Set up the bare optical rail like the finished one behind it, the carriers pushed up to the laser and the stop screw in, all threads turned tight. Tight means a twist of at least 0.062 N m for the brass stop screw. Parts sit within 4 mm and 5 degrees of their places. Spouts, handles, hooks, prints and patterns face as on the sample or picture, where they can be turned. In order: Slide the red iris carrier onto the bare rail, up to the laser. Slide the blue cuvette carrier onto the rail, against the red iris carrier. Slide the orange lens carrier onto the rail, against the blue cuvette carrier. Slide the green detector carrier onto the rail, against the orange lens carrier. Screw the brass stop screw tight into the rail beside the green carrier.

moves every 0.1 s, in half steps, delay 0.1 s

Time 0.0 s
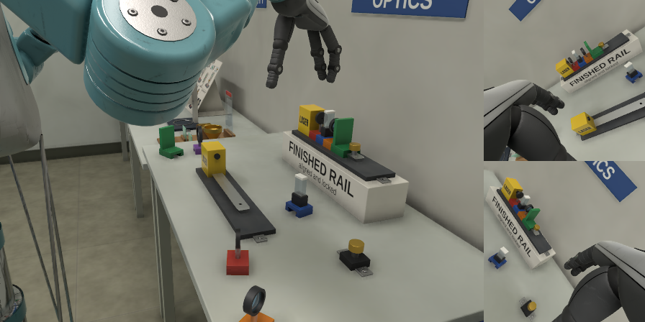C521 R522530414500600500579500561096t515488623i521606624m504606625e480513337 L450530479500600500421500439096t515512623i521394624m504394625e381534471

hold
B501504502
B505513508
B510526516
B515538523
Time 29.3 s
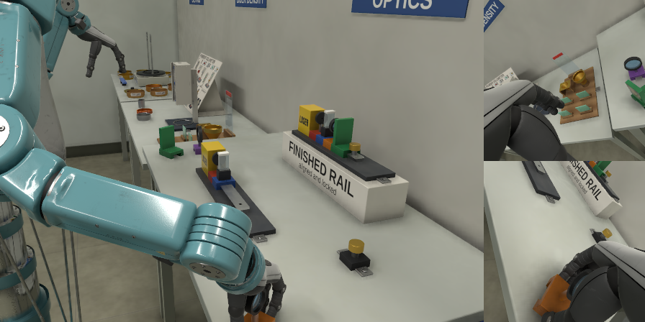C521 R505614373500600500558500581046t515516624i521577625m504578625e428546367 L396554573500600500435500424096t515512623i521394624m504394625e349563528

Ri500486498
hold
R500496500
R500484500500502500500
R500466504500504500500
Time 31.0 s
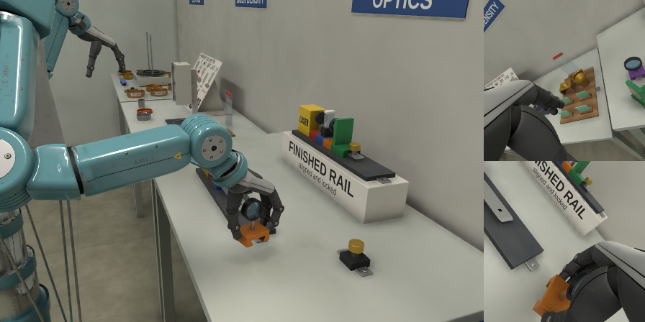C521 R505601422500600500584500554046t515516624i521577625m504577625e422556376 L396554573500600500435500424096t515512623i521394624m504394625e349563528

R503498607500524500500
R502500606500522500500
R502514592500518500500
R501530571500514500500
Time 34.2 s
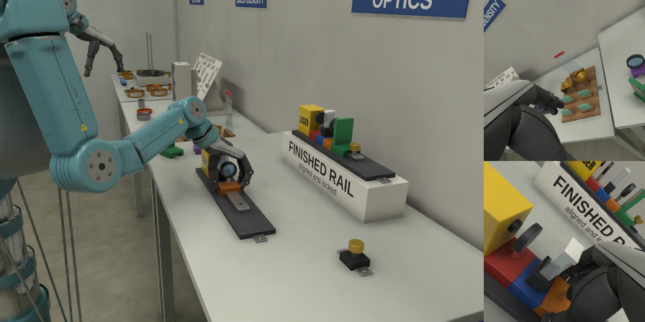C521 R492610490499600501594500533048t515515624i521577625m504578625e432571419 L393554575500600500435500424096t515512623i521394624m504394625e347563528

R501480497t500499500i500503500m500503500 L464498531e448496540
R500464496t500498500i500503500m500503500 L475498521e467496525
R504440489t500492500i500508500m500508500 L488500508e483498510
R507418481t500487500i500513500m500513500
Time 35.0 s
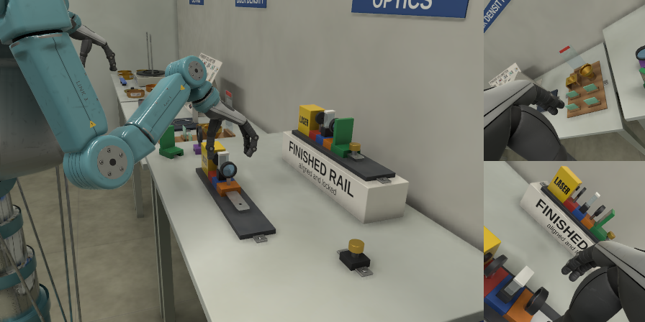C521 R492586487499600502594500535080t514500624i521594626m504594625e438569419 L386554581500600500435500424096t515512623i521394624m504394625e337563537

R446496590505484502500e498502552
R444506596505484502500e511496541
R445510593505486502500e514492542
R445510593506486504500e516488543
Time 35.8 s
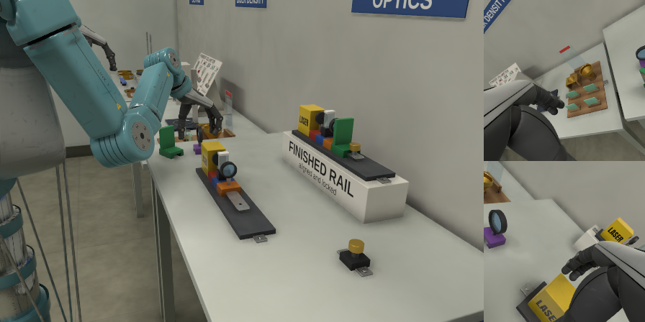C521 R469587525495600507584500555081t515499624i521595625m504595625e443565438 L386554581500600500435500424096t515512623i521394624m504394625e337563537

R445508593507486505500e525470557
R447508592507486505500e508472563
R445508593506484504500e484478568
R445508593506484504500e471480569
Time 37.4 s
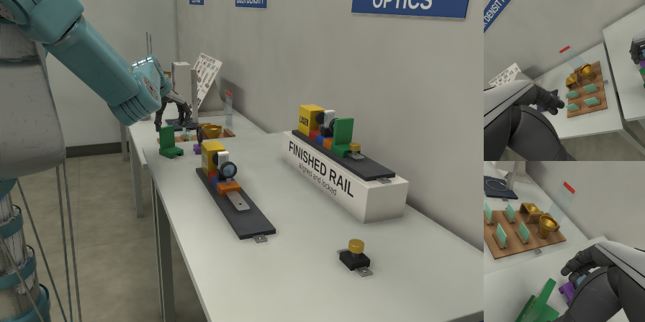C521 R444595566486598513569500572073t515503624i521590625m504591625e442552468 L386554581500600500435500424096t515512623i521394624m504394625e337563537

R498578501t500505500i500495500m500495500e498498505
R500572500t500505500m500495500e499494507
R500552500t500505500i500495500m500495500e500494509
R500530500t500504500i500495500m500495500e501494506
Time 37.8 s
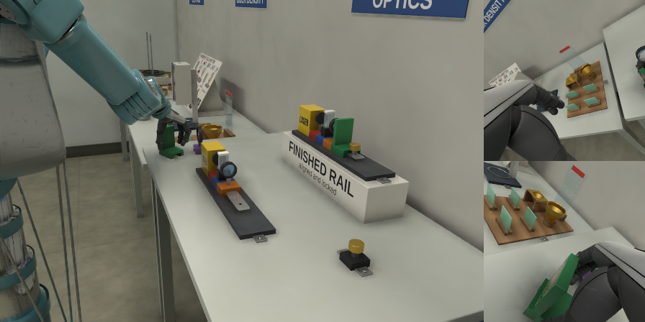C521 R444611566487598513569500572063t515508624i521586625m504585625e442551469 L386554581500600500435500424096t515512623i521394624m504394625e337563537

R500514500t500504500i500495500m500495500
Rt500504500i500495500m500495500
Rt500504500i500495500m500495500
Rt500504500i500495500m500495500
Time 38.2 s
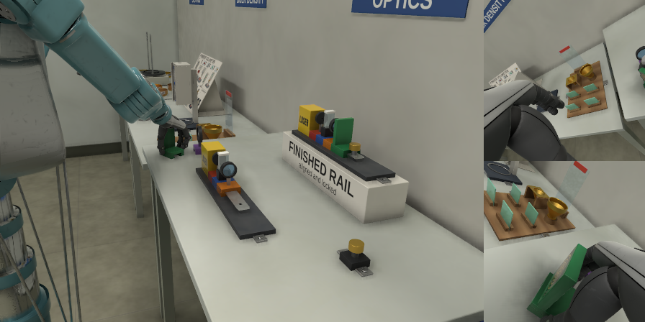C521 R444614566486598514569500572052t515512624i521579625m504579625e442550470 L386554581500600500435500424096t515512623i521394624m504394625e337563537

Rt500504500i500495500m500495500
Rt500505500m500498500
Rt501518497i500489498m500495498
Rt502531493i499482496m500491497
Rt503535491i499479495m500489497
Rt503535490i499477494m501487497
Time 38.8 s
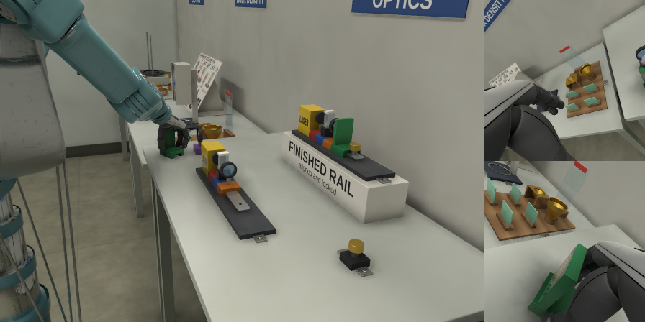C521 R444614566486598513569500572046t515515624i521576625m504576625e442550470 L386554581500600500435500424096t515512623i521394624m504394625e337563537

hold
hold
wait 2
R500484500
R500464500
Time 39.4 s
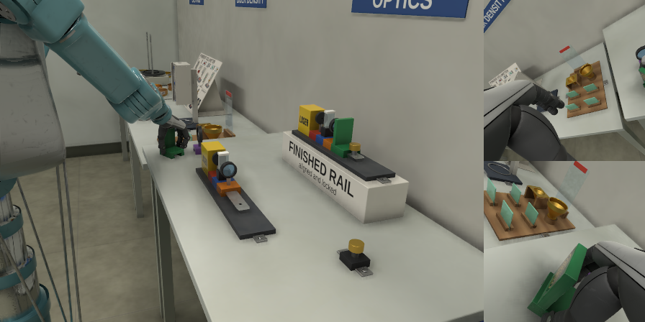C521 R444613565486598513569500572045t515516624i521576625m504576625e442550470 L386554581500600500435500424096t515512623i521394624m504394625e337563537

R500434500500504500500
R502412499
R504400494500506500500
R509400482498508501500
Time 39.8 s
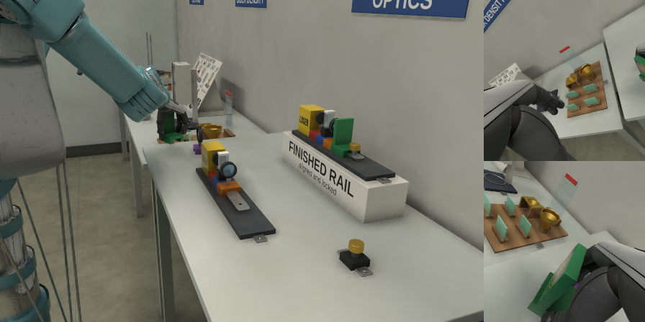C521 R444599565487598514571500570045t515516624i521576625m504576625e445549469 L386554581500600500435500424096t515512623i521394624m504394625e337563537

R525420455498510501500e545494469
R538448426500510500500e555504443
R547474409500510500500
R552486404498510501500
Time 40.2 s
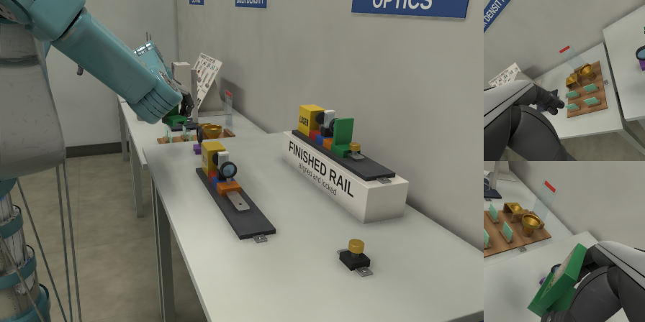C521 R450584554488598515576499565045t515516624i521576625m505576625e454548462 L386554581500600500435500424096t515512623i521394624m504394625e337563537

R553492403498510501500
R553494403500510500500
R551496402500510500500
R551494402498510501500e536492408
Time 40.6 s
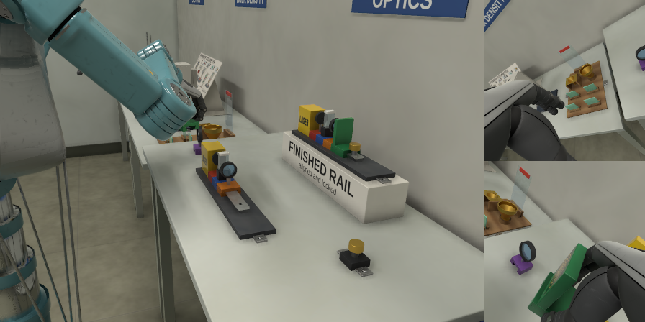C521 R461582534489598516580499560045t515516624i521576625m505576625e463551444 L386554581500600500435500424096t515512623i521394624m504394625e337563536

R552492404498510501500e536484408
R552492404498510501500e529478404
R551494402500512500500e522472403
R552492404500510500500
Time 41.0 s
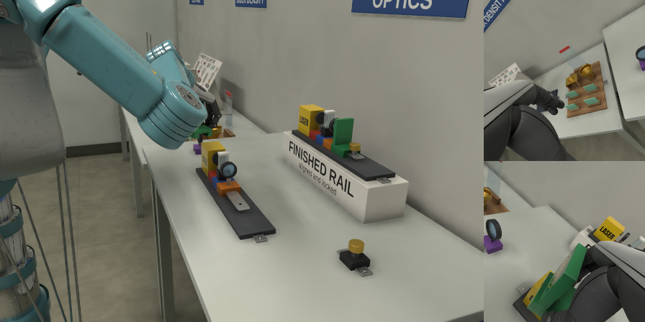C521 R472580514490598517585500553045t515516624i521576625m505576625e470549424 L386554581500600500435500424096t515512623i521394624m504394625e337563537

R552492404498510501500
R552492404498510501500
R550492405500510500500
R550492405500510500500
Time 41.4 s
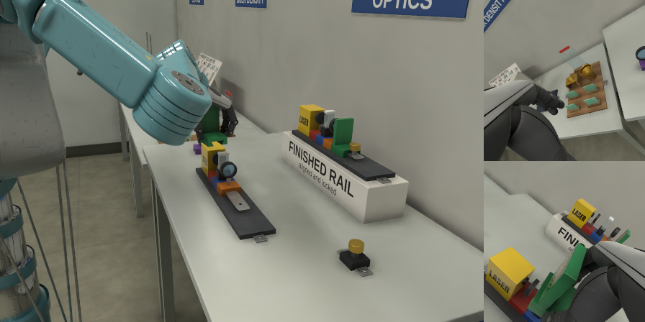C521 R483579494491598517588500547045t515516624i521576625m505576625e474540403 L386554581500600500435500424096t515512623i521394624m504394625e337563536

R552492404500512500500
R553492403500512500500e507380421
R551492402498510501500e508354438
R550492405497510499500
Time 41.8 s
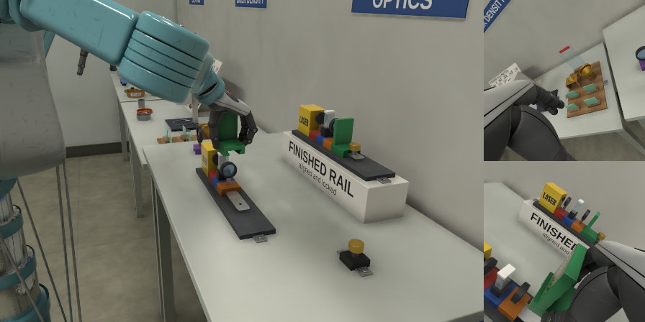C521 R494577474492598518592500540045t515516624i521576625m505576625e475520384 L386554581500600500435500424096t515512623i521394624m504394625e337563536

R549500408499510498500
R546510416500508500500
R534532437500506500500
R519552462
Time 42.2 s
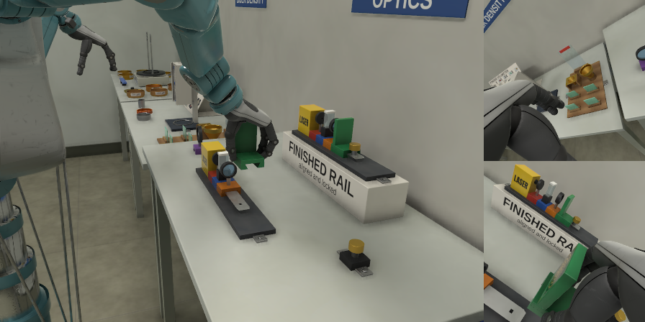C521 R504578455494598518594500534045t515516624i521576625m505576625e475490379 L386554581500600500435500424096t515512623i521394624m504394625e337563537

R507564483498502501500
R503564496
R500564500
R500562500
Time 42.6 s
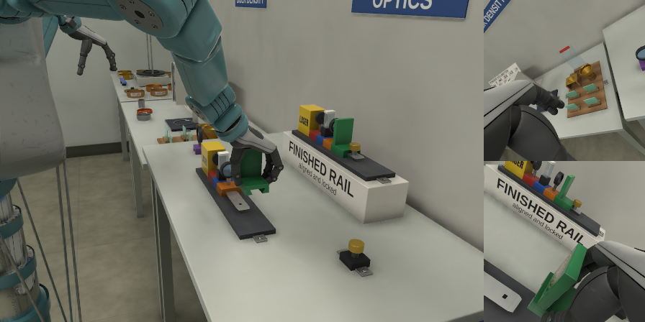C521 R506592452493598518594501533045t515516624i521576625m505576625e475498379 L386554581500600500435500424096t515512623i521394624m504394625e337563537

R500562500
R500560500
R500548500
R500534500
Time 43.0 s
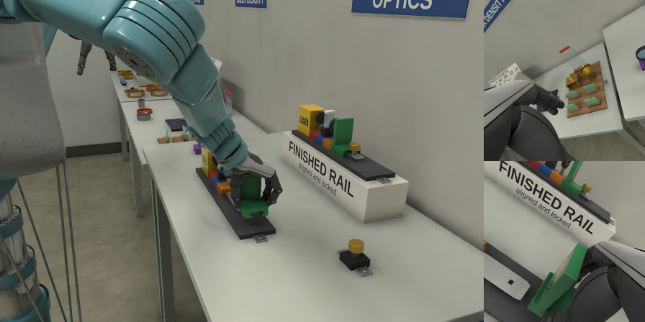C521 R506605452493598518594501533045t515516624i521576625m505576625e474512379 L386554581500600500435500424096t515512623i521394624m504394625e337563537

R500518500
hold
hold
hold
R497508504502500499500
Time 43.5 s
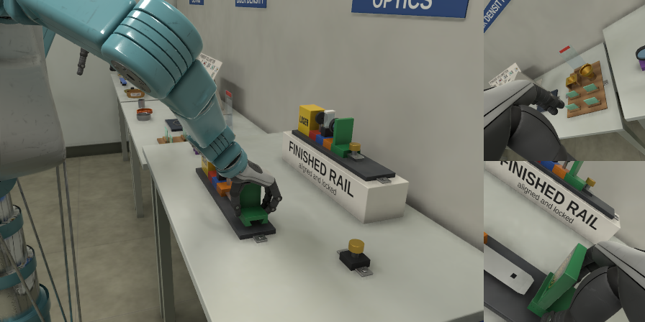C521 R506608452493598518594500533045t515516624i521576625m505576625e473516379 L386554581500600500435500424096t515512623i521394624m504394625e337563537

R494514510
R491512518
R492504524
R491502528
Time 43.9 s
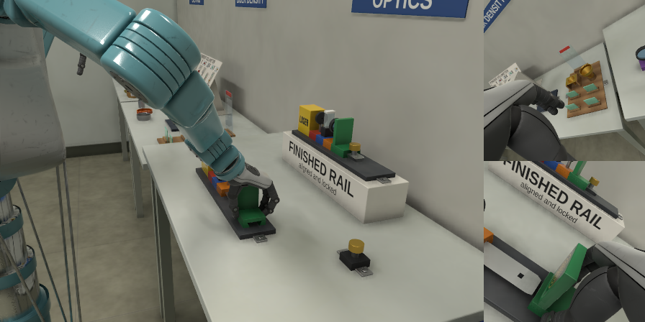C521 R505610455494598518594500533045t515516624i521576625m505576625e472520380 L386554581500600500435500424096t515512623i521394624m504394625e337563537

R489500532
R484498541
R481498553
R478500566
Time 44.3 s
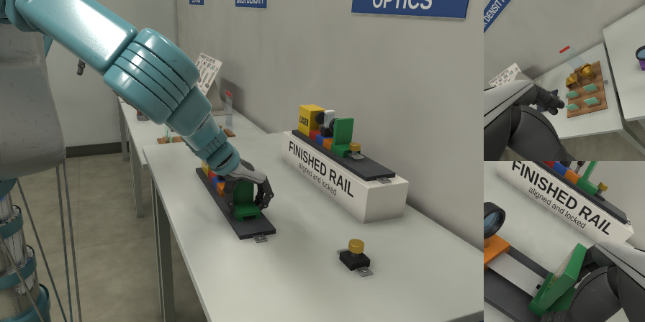C521 R502610462494598518594500533045t515516624i521576625m505576625e471525382 L386554581500600500435500424096t515512623i521394624m504394625e337563537

R476500569
R480498556
R486498540
R491500527
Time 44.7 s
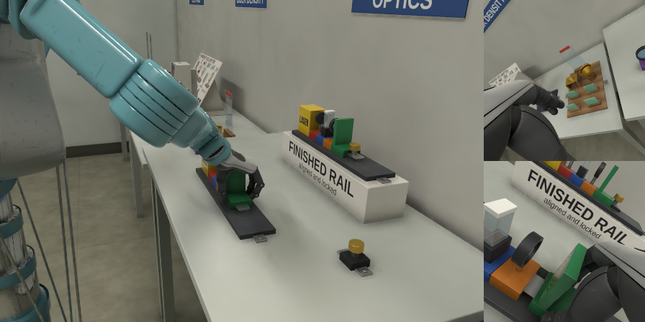C521 R498610475494598518594500533045t515516624i521576625m505576625e470536389 L386554581500600500435500424096t515512623i521394624m504394625e337563537

R493500519e502508514
hold
R500498504
hold
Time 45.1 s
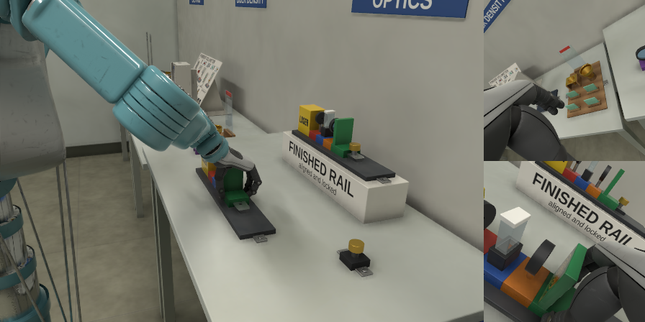C521 R496610478494598518594500533045t515516624i521576625m504576625e470538392 L386554581500600500435500424096t515512623i521394624m504394625e337563537

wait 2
Re485516496
Re470532492
R498500501502498499500e461542492
Re455544495
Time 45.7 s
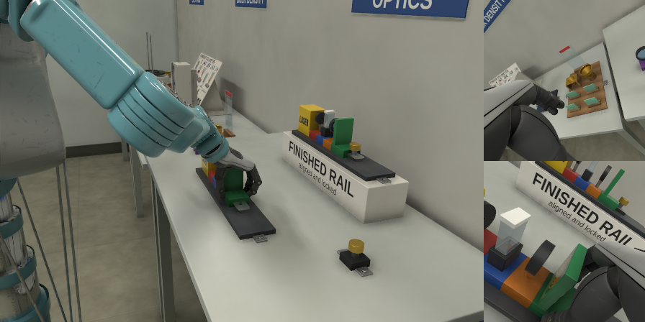C521 R497610478494598518594500533045t515516624i521576625m504576625e467541392 L386554581500600500435500424096t515512623i521394624m504394625e337563537

R499498503e451546499
Re447548505
Re444550509
Re446546513
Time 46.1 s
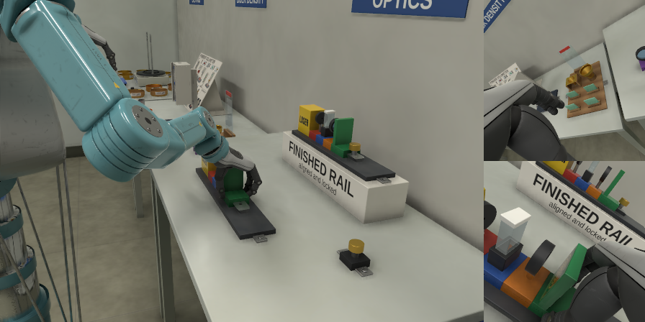C521 R497610478494598519594500533045t515516624i521576625m504576625e457550391 L386554581500600500435500424096t515512623i521394624m504394625e337563537

hold
hold
Rt504533491i500478494m499487496
R500500500500500500500t502516497i500489498m500494498
Rt500499500i499500500m501500500
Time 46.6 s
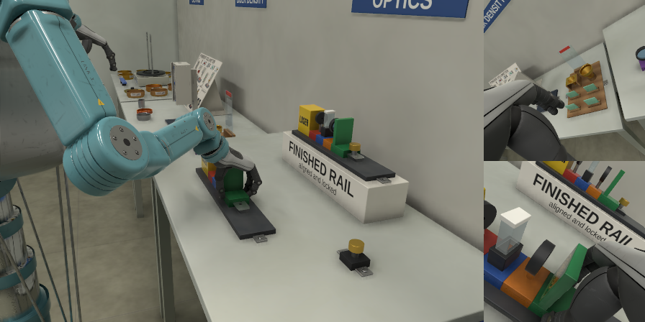C521 R497610478494598518594499533045t515516624i521575625m504576625e451556392 L386554581500600500435500424096t515512623i521394624m504394625e337563537

R499498498i500501500m501501500
R499494498t500499500i500502500m500502500
R501482497t500499500i500502500m500502500
R502466495497500499500t500498500i500503500m500503500
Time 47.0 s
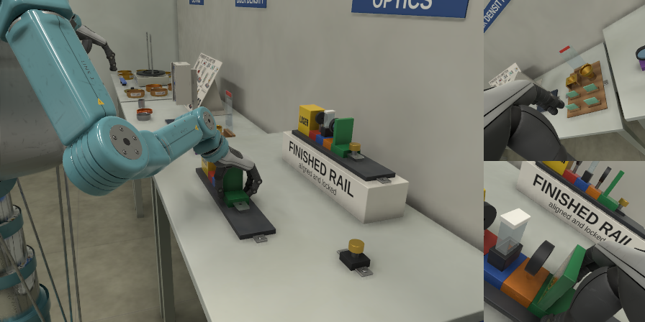C521 R496610478494598519594499533050t515513624i521578625m504578625e451556392 L386554581500600500435500424096t515512623i521394624m504394625e337563537

R508450479492500497500t500492500i500508500m500508500
R515440462487500495500t500489500i500513500m500513500
R519440447480500494500t500486500i500517500m500517500
R519448442477500493500t500484500i500515501m500518500
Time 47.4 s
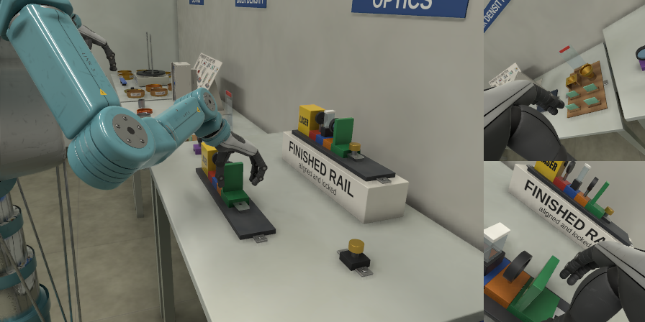C521 R499599472497599512594499533068t515505624i521588626m504588626e454551389 L386554581500600500435500424096t515512623i521394624m504394625e337563537

R514462456482500495500t501485499i501515499m500516500
R509478472488500499500
R505490487
R503496496497500499500
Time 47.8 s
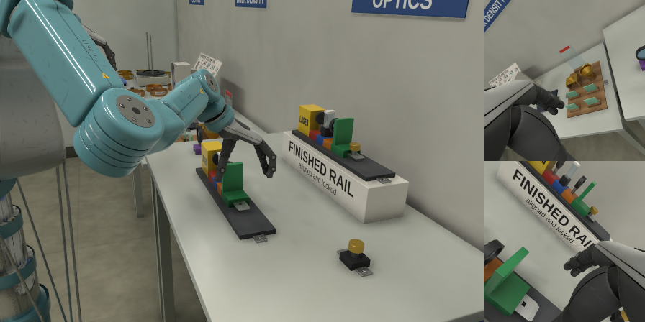C521 R501592463499600501594500533096t515489623i521605624m504606626e458544384 L386554581500600500435500424096t515512623i521394624m504394625e337563537

hold
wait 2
Rm500499500
Ri498501500m500482499
Ri496501500m500455486
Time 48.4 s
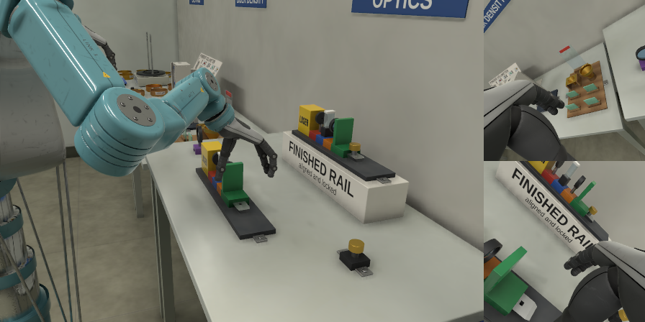C521 R502592463500600500594500533096t515488623i521605624m504606626e459544384 L386554581500600500435500424096t515512623i521394624m504394625e337563537

Ri495500500m501442462
Ri496499500m502458454
Ri497500500m502480466
hold
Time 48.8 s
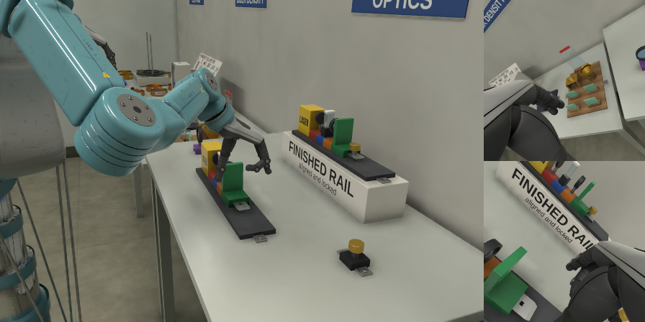C521 R502592463500600500594500533074t516488623i517606624m505548593e459544384 L386554581500600500435500424096t515512623i521394624m504394625e337563537

Rm500498493
Rm500499495
R506500495t500510501i500495501
R517502485500498500500t499516502i500489502
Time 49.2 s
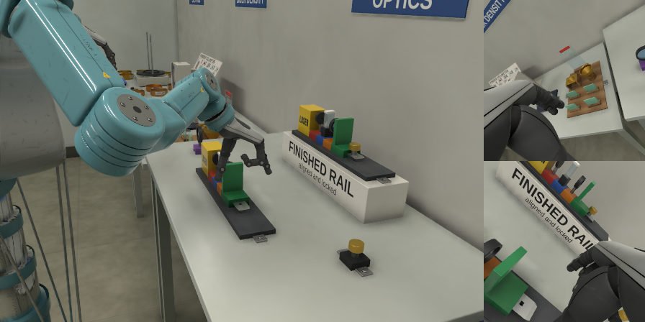C521 R502592463500600500594500533072t516488623i515606624m506544576e459544384 L386554581500600500435500424096t515512623i521394624m504394625e337563537

R534504468500496500500t499515501i500486501
R553506453500494500500t500512500i500486500
R567506441500492500500t500510500i500488500
R575508435500492500500t500502500i500499500
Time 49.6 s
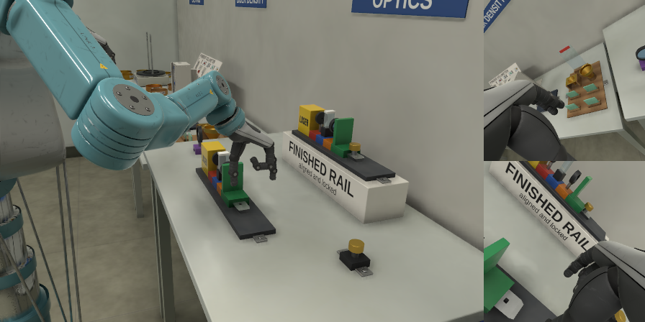C521 R509592457500600500593500536048t515504625i515591625m506543574e460539380 L386554581500600500435500424096t515512623i521394624m504394625e337563537

R579508433500492500500t500511499i500490500m500500499
R579508433500492500500t500502500i500497500m500501500
R578508432500490500500t500504500i500495500
R578508432500490500500t500507500i500492500m500500499
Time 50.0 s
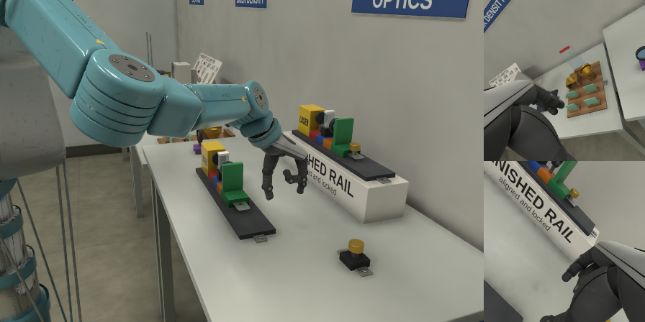C521 R525594444499600500591501542034t515513624i515582625m506543574e462529375 L386554581500600500435500424096t515512623i521394624m504394625e337563537

R578508432500490500500t501519497i501481497m500500497
R579506433499492498500t500501500i500497500m500499500
R577506434499492498500t500494500i500506500m500500501
R571506439499492498500
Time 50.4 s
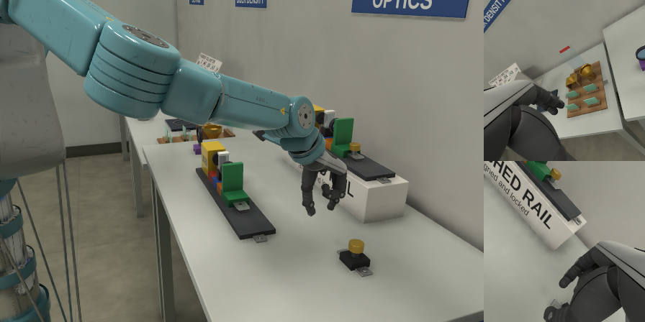C521 R541596430499600500588501548017t516524623i516569624m506544572e468522376 L386554581500600500435500424096t515512623i521394624m504394625e337563537

R556506451500494500500
R535506467500496500500
R519502484
R507502492499498498500
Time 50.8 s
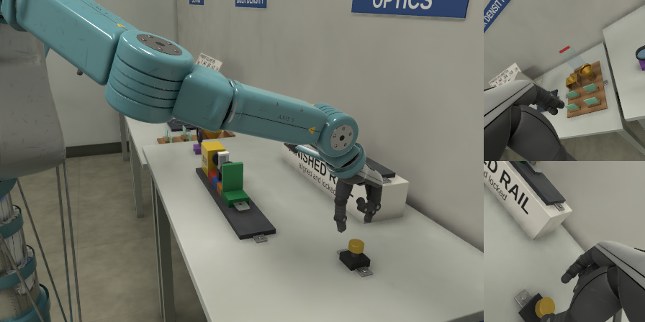C521 R554597419499600501586500552033t515514624i515580625m506544574e471525381 L386554581500600500435500424096t515512623i521394624m504394625e337563537

hold
hold
hold
R501512502t500506500i500495500
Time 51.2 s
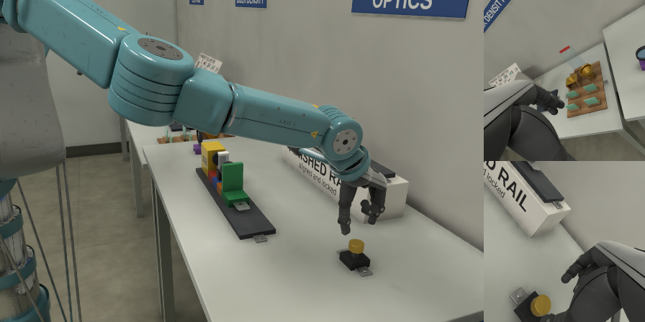C521 R555597418500600500585500552034t515513624i515580625m506544574e471526382 L386554581500600500435500424096t515512623i521394624m504394625e337563537

R501526502
R500540500
R500548500t500504500i500496500
R500540500t500503500i500496500
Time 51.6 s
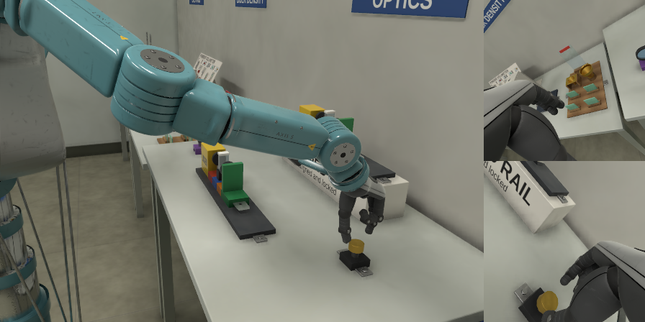C521 R555603418500600500585500552026t515519624i515575625m506544574e471530385 L386554581500600500435500424096t515512623i521394624m504394625e337563537

R501528502t500503500
R500512500t500503500i500496500
Rt500504500i500496500
hold
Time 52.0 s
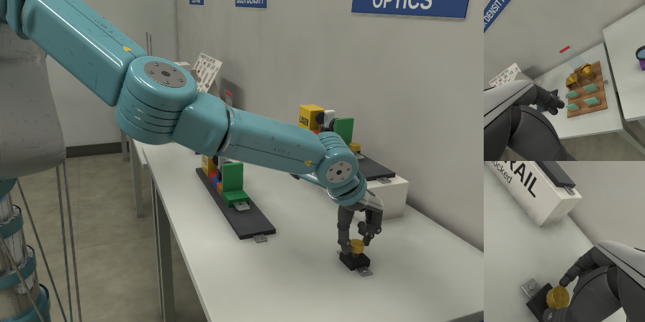C521 R555608419500600500585500552021t515522624i515571625m506544574e470534389 L386554581500600500435500424096t515512623i521394624m504394625e337563537

Rt500504500i500496500
Rt500504500i500496500
hold
Rt500504500i500496500
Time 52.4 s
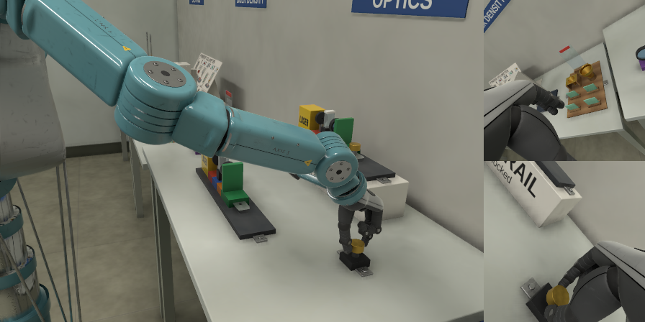C521 R555608419500600500585500552015t516526624i516567625m506544574e470534388 L386554581500600500435500424096t515512623i521394624m504394625e337563537

Rt500503499i500497499
Rt500508498i501492498m500500498
Rt501513496i502487496m500500497
Rm500500497
Rt501513496i501487496m500500497
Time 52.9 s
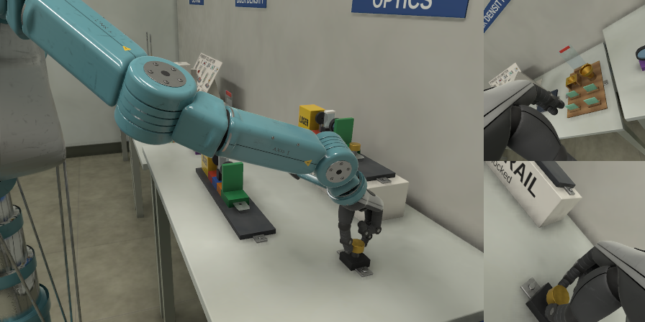C521 R555608419500600500585500552013t515527624i516566625m506544572e470534388 L386554581500600500435500424096t515512623i521394624m504394625e337563537

R501498502t501513497m500500497
R500490500m500500497
R500476500m500500497
R498460501
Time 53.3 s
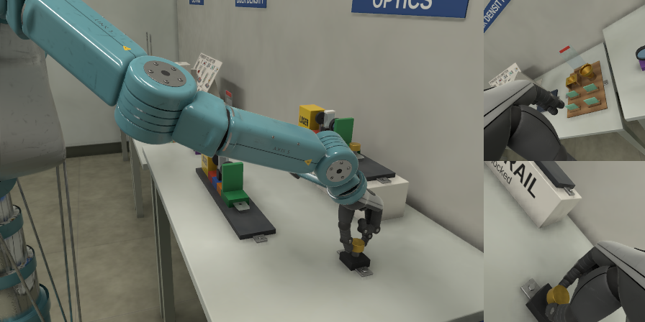C521 R555607419500600500585500552012t515528624i515565625m506544569e470534388 L386554581500600500435500424096t515512623i521394624m504394625e337563537

R494448505m500500497
R470452525
R446462550
R428480568m500501497
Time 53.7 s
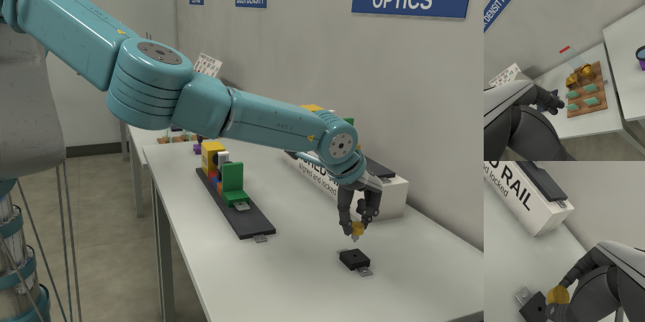C521 R552598421501600500585500552012t515528624i515565625m506544566e470526381 L386554581500600500435500424096t515512623i521394624m504394625e337563537

R420494574501500502500
R418500575
R420502574
R422500573
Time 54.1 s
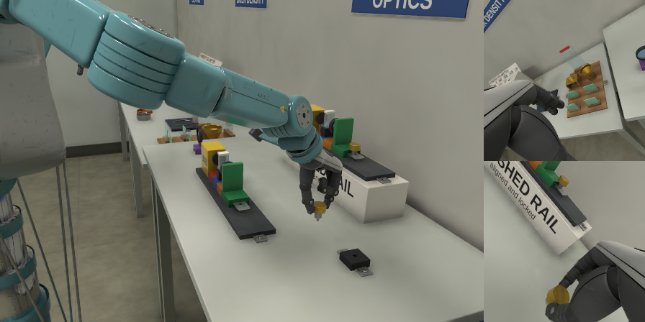C521 R536596435500600500585500553013t515528624i515565625m506545563e468520375 L386554581500600500435500424096t515512623i521394624m504394625e337563537

R422498573
R422498573
R422500573
R420500574
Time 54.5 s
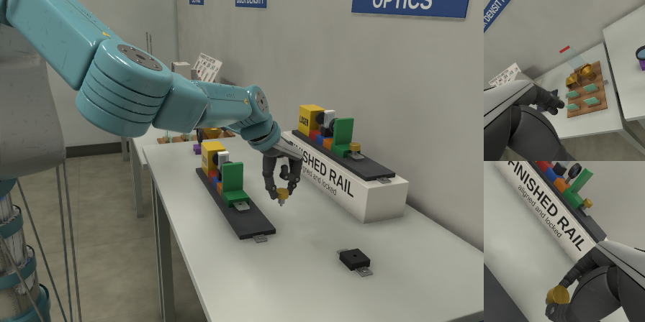C521 R519595450500600500585500552013t515528624i515565625m506545563e464529376 L386554581500600500435500424096t515512623i521394624m504394625e337563537

R424504572
R435518562
R449532547
R470536525
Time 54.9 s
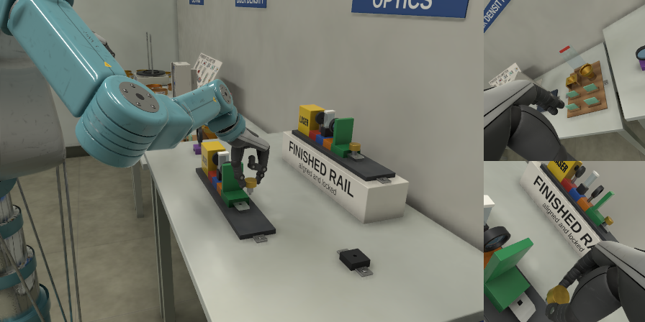C521 R504597465500600500585500552013t515528624i515565625m506545563e460541382 L386554581500600500435500424096t515512623i521394624m504394625e337563537

R491530509
R500518500
hold
hold
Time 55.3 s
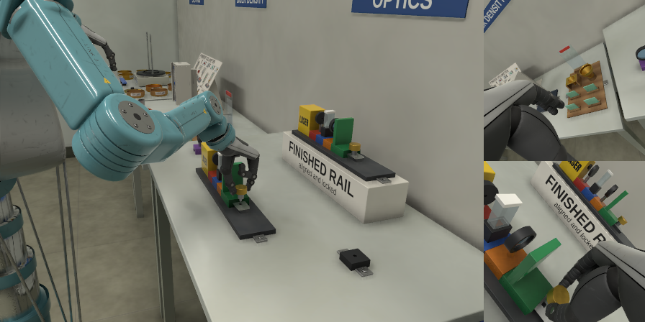C521 R500603468500600500585500552013t515528624i515565625m506545563e457546385 L386554581500600500435500424096t515512623i521394624m504394625e337563537

R500500500
hold
R498502501
R498506501
R498510501
R500510500
